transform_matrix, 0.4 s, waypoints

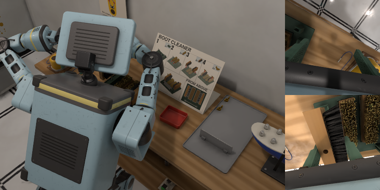R 498 119 900, 0 1 -100, -27 -96 -1, 53. L 359 281 947, -1 0 -100, 0 100 0, 110. Base. Camera -525 -587 1955, 62 31 -72, 43 -90 -3
right matrix: 0.962 -0.271 0.002 0.498 -0.271 -0.962 0.010 0.119 -0.001 -0.011 -1.000 0.900; gripper: 0.053
left matrix: -1.000 -0.001 -0.008 0.359 -0.001 1.000 0.002 0.281 0.008 0.002 -1.000 0.947; gripper: 0.110
base: 0.000 0.000 0.000

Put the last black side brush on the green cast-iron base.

right matrix: 0.963 -0.271 0.000 0.497 -0.271 -0.963 0.013 0.120 -0.003 -0.012 -1.000 0.884; gripper: 0.044
left matrix: -1.000 -0.001 -0.008 0.358 -0.001 1.000 0.002 0.281 0.008 0.002 -1.000 0.947
